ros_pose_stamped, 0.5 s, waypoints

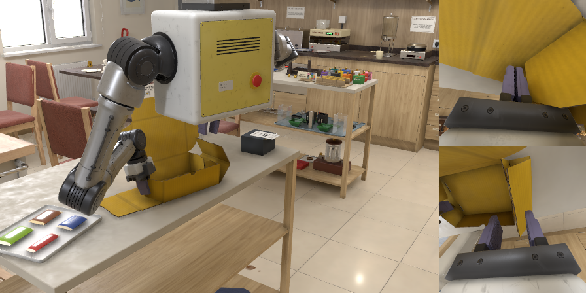R 284 -223 181, 4 13 -99, -2 -99 -13, 43. L 270 69 33, -24 -10 -97, 32 -95 2, 2. Base. Camera -936 857 665, 69 -65 -32, -68 -73 0
right_pose: {position: {x: 0.2844, y: -0.2234, z: 0.1814}, orientation: {x: -0.998, y: 0.009, z: -0.017, w: 0.066}}
right_gripper: {position: 0.0426}
left_pose: {position: {x: 0.2703, y: 0.0691, z: 0.0334}, orientation: {x: 0.978, y: 0.161, z: -0.128, w: 0.031}}
left_gripper: {position: 0.0022}
base: {forward: 0.0000, left: 0.0000, turn_left: 0.000}

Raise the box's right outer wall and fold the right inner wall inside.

right_pose: {position: {x: 0.2752, y: -0.2695, z: 0.1265}, orientation: {x: -0.941, y: 0.010, z: 0.003, w: 0.337}}
right_gripper: {position: 0.0616}
left_pose: {position: {x: 0.2693, y: 0.0692, z: 0.0311}, orientation: {x: 0.977, y: 0.161, z: -0.136, w: 0.028}}
left_gripper: {position: 0.0002}
base: {forward: -0.0001, left: 0.0000, turn_left: 0.000}
